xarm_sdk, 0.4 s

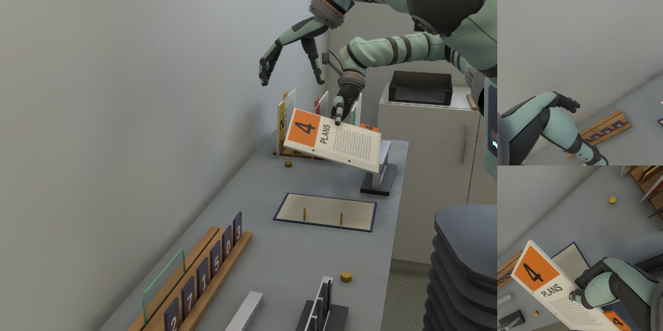R 364 -305 180, 17 95 -26, 17 -29 -94, 0, tips 13 33 104, 18 44 105, 4 45 105. L 483 -40 344, 0 0 -100, -100 0 0, 81, tips 13 10 103, 18 -89 104, 3 -90 105. Base. Camera 535 1003 571, 2 -93 -35, -100 -3 1
right.set_servo_cartesian([364.0, -304.7, 180.2, -105.4, -12.1, -6.6])
right.set_gripper_position(0)
right.move_thumb(12.6, 33.3, 104.0)
right.move_index(17.9, 43.9, 105.3)
right.move_middle(4.4, 45.0, 104.6)
left.set_servo_cartesian([482.6, -39.9, 343.6, 180.0, 0.1, -89.9])
left.set_gripper_position(850)
left.move_thumb(12.7, 10.3, 103.3)
left.move_index(17.8, -89.1, 104.3)
left.move_middle(3.4, -89.6, 105.2)
base.move(0.0, 0.0, 0.0)

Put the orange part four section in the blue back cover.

right.set_servo_cartesian([369.4, -275.6, 89.0, -91.5, -2.8, -14.8])
right.set_gripper_position(5)
right.move_thumb(19.4, 72.1, 77.8)
right.move_index(14.8, 17.8, 88.3)
right.move_middle(4.3, 32.0, 97.4)
left.set_servo_cartesian([483.5, -39.9, 343.1, 179.9, 0.2, -89.9])
base.move(0.2, 0.0, 0.0)
